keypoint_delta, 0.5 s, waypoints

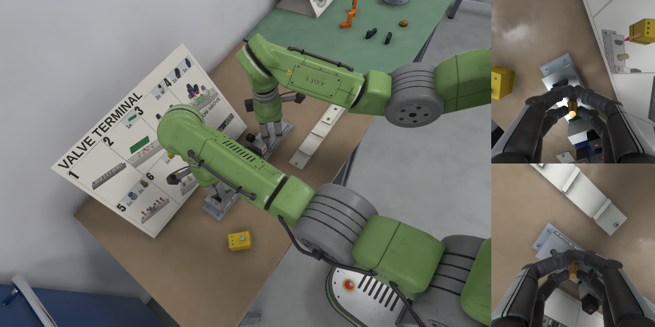R -44 639 451, -1 100 0, 5 0 -100, 0, tips 18 -5 144, 18 4 143, -18 11 146, -18 -12 146. L -188 640 298, 1 100 0, -43 0 90, 0, tips 18 7 146, 18 -6 147, -18 -14 146, -18 13 146. Base. Camera 699, -16 86 48, 98 18 0

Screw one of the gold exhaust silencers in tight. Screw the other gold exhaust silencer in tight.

R499500493512499502492499497t500495501i500505502m500496499r500504499 L499500501501500501497500500t500498498i500505498m500505499r500495498 B500500500
